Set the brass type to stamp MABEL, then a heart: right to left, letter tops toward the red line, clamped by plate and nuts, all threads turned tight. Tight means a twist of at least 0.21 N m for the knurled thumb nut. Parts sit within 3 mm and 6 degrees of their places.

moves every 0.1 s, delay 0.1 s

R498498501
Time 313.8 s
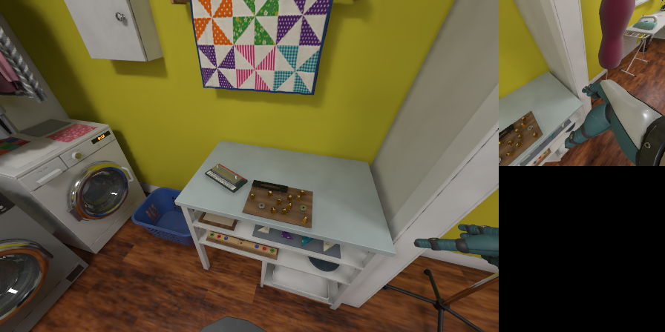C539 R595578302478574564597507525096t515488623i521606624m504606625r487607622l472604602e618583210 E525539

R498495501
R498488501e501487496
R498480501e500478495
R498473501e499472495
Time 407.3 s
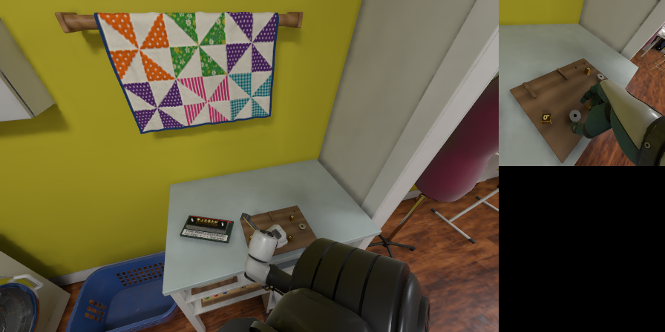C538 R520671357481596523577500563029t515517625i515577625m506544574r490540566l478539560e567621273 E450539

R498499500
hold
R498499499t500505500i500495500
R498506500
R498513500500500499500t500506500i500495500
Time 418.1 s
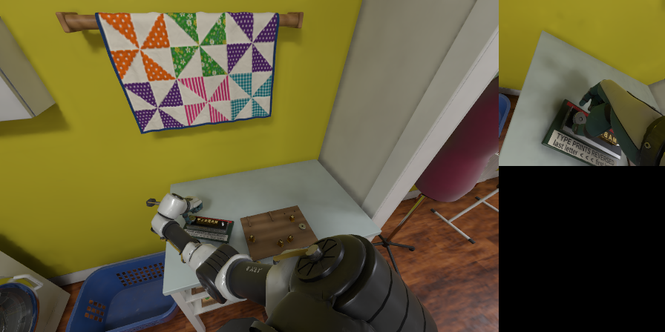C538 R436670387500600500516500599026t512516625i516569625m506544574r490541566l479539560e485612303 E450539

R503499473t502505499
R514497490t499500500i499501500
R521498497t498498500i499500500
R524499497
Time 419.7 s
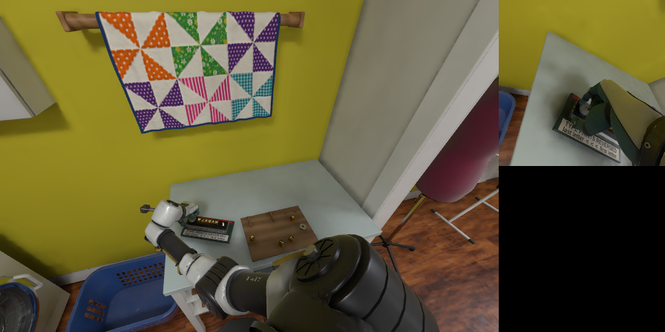C538 R435670379499600501516499599017t517526624i516573626m506544574r490541566l479539560e487616295 E450539

R520499508i499492499
R510499522i500491499
R495498520i500496500
R483499509i500500501
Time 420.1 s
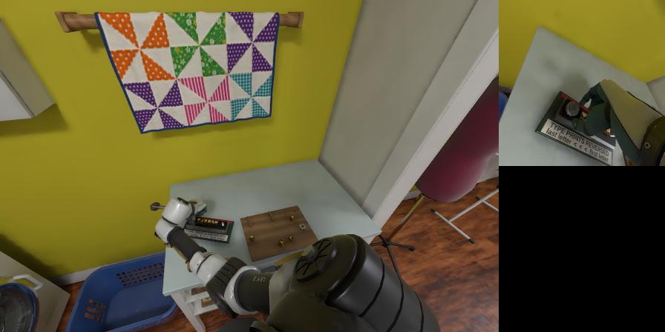C538 R442670384500600501517499599018t515523625i515569625m506544574r490541566l479539560e491618298 E450539

R479498506t502504499i500501500
R480497506t506506499i500501500
R485497490t508511499
R491498471t506512499
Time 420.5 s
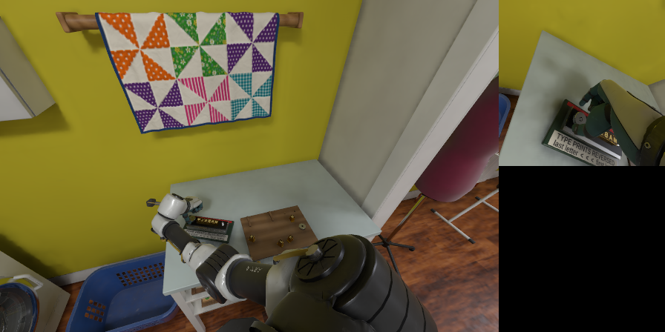C538 R436671387500600500516500599026t512516625i515569625m506544574r490541566l479539560e485612303 E450539

R503499474t502505500
R514498489t499499500
R521498497
R523499496
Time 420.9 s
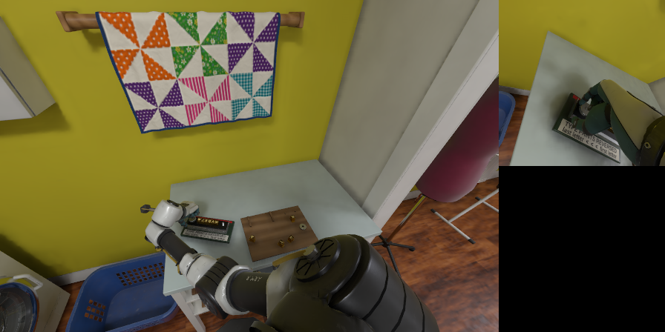C538 R436670379499600501516499599017t517526624i516573626m506544574r490541566l479539560e487616295 E450539

R511499501t499499500i499492498
R497498510i500491498
R492498510i500492498
Ri500496500
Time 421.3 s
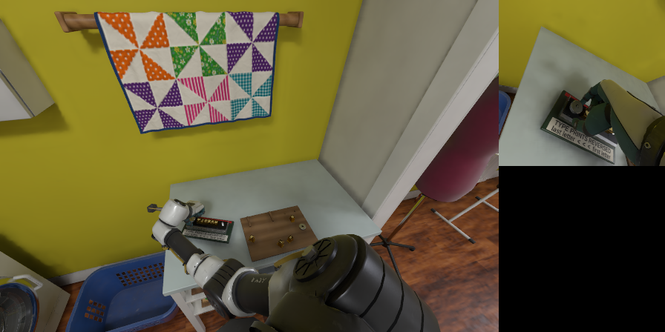C538 R440671381500600501516499599018t515524624i515570625m506544574r490541566l479539560e489617296 E450539

R499499500i500501501
hold
hold
R509498506i500501500
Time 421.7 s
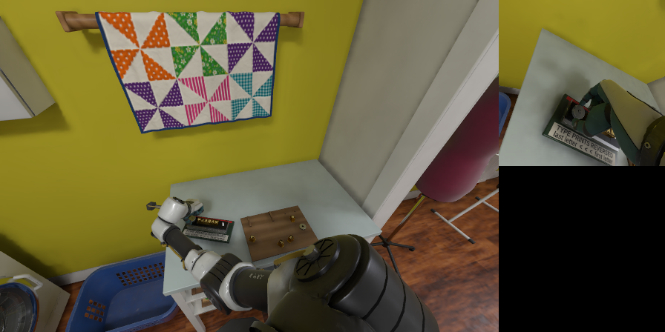C538 R439671382500600500517499599017t515524624i515569625m506544574r490541566l479539560e489616297 E450539

R513499511
R503499509
R488498504
R481497505t501507500
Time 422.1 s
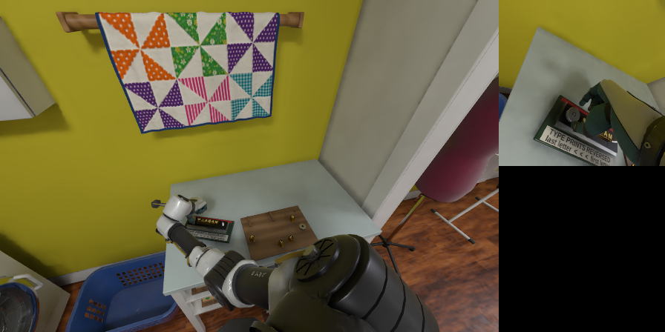C538 R442671385500600500517500599023t515519625i515570625m506544574r490541566l479539560e490616300 E450539

R480497506t505509500
R485498490t507512499
R491498472t506513499
R502499474t502506499
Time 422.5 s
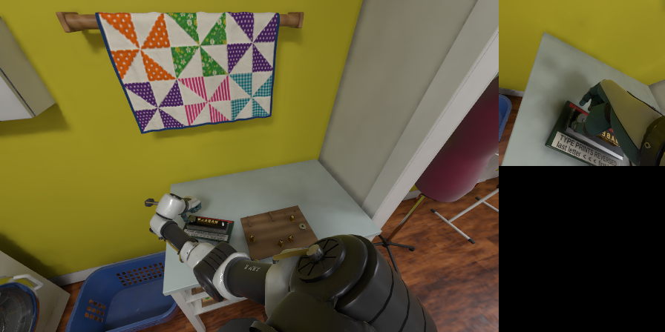C538 R435671386500600500517500599020t515522625i515570625m506544574r490541566l479539560e485612301 E450539

R513497489t500499500
R521498497t498496500
R525499497
R519499508i499492499
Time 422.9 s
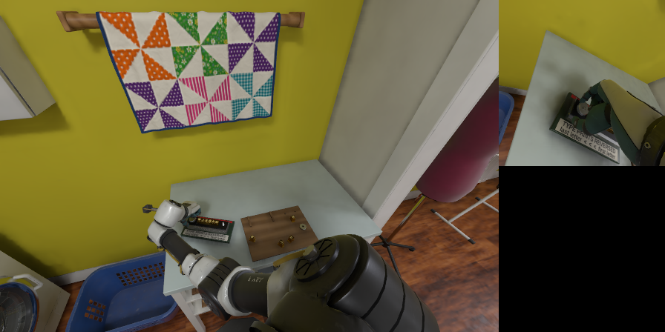C538 R438671380500600501516499599019t516526624i516577626m506544574r490541566l479539560e489617295 E450539

R509499522i499491499
R494498521i500496499
R483498509i500499500
R479498505i500501500
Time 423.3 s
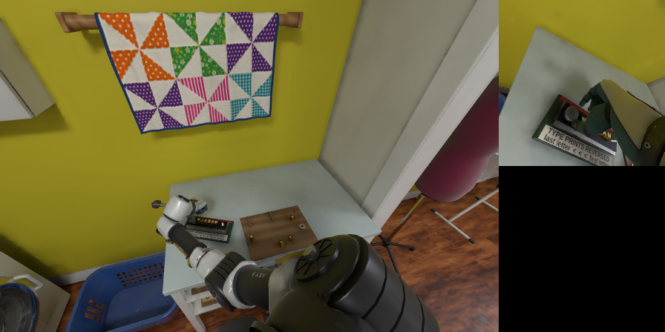C538 R441671386500600500517500599021t513520624i515568625m506544574r490541566l479539560e489616300 E450539

R480498506t507506500
R485497490t509510500i500501500
R491498471t506512499
R502499473t502506499
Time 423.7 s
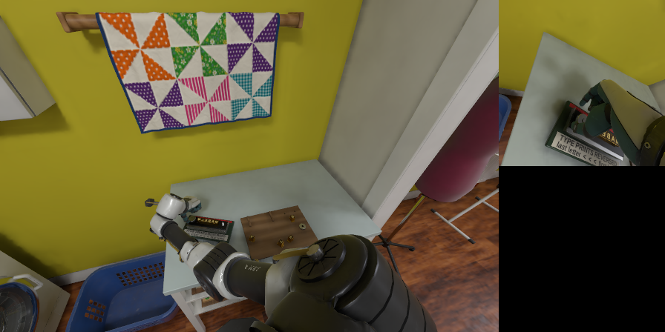C538 R435671387500600500517500599024t514518625i515569625m506544574r490541566l479539560e484612302 E450539

R513498490t499500500
R521497497
R525499497t498497501
R519499508i499492499
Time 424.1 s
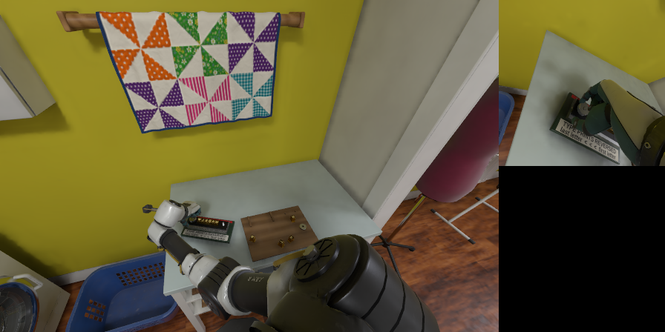C538 R437671380499600501516499599018t517526624i516574626m506544574r490541566l479539560e489617295 E450539

R509499522t499499500i499491499
R495498520i500496500
R483499509i500500501
R479498506i500501500
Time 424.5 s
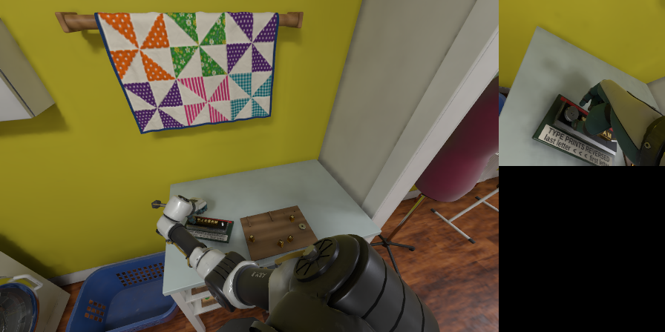C538 R442671385500600501517499599019t515522625i515569625m506544574r490541566l479539560e489616300 E450539

R480497506t507506500i500501500
R485497489t509511500
R491498471t506512499
R503499474t502505499
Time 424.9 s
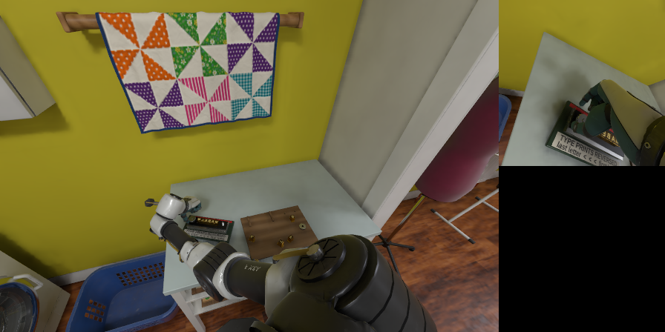C538 R435671386500600500517500599020t515521625i515569626m506544574r490541566l479539560e484612301 E450539

R514497490t499500500
R521498497t498497500
R525499497
R519499508i499492498
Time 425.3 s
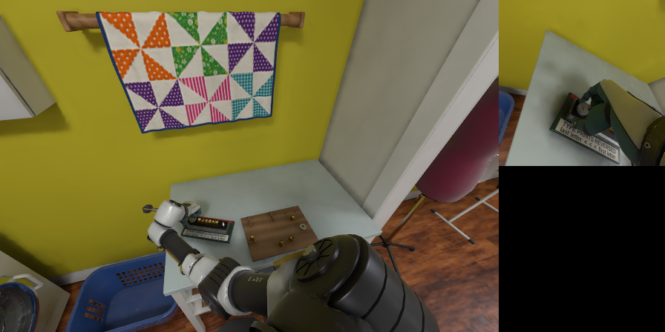C538 R437671380499600501516499599019t517526624i516575626m506544574r490541566l479539560e489617295 E450539

R509498522i499491498
R495498521i500497499
R483499509i500500501
R479498505t502504500i500501501
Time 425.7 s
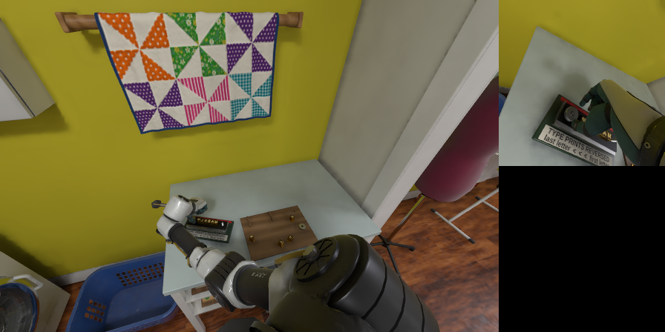C538 R442671386500600500517500599021t513520624i515568625m506544574r490541566l479539560e489616300 E450539

R480498505t507507500
R485498490t508511500
R491498471t505512499
R503498474t501505500
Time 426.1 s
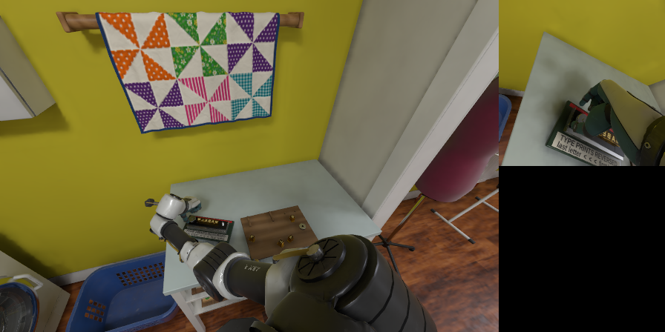C538 R435671387500600500517500599024t514518625i515570626m506544574r490541566l479539560e484612302 E450539

R514497490t499499500
R521498497t498497500
R524500497
R519499508i499492498
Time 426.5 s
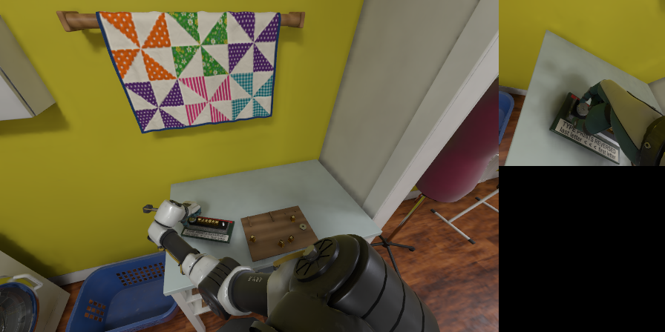C538 R438671380500600501516499599020t516525624i516576627m506544574r490541566l479539560e489617295 E450539

R509498522i500491498
R494498520i500497499
R483499509i500500501
R480498506t503504500i500501501
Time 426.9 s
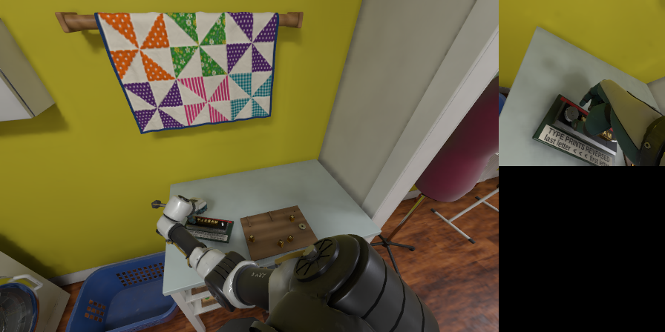C538 R441671386500600500517500599021t512520624i515568625m506544574r490541566l479539560e489616300 E450539

R480497506t507506500i500501500
R485498489t509511500
R491498471t506513499
R503499474t502505499
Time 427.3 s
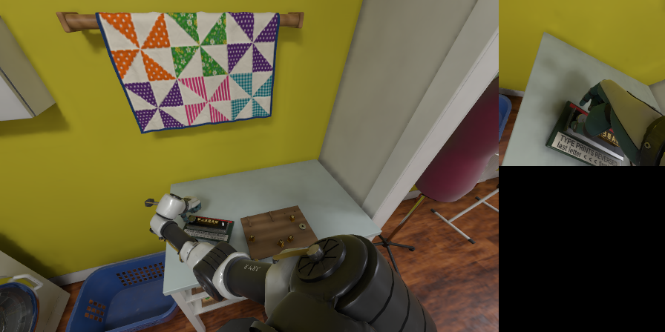C538 R435671387500600500517500599024t514518625i515570625m506544574r490541566l479539560e484612302 E450539

R514497490t499499500
R521498497t498497500
R524500497
R519500508i499492499
